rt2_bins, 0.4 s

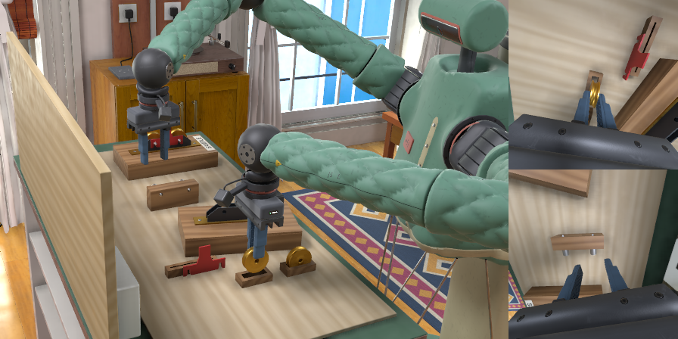R 802 13 126, 0 0 -100, 89 46 0, 41. L 627 366 80, 1 -1 -100, 28 -96 1, 14. Camera 857 1442 740, -18 -89 -41, -98 18 5

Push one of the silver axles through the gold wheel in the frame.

0 128 128 112 128 129 93 160 137 87 176 120 126 112 255
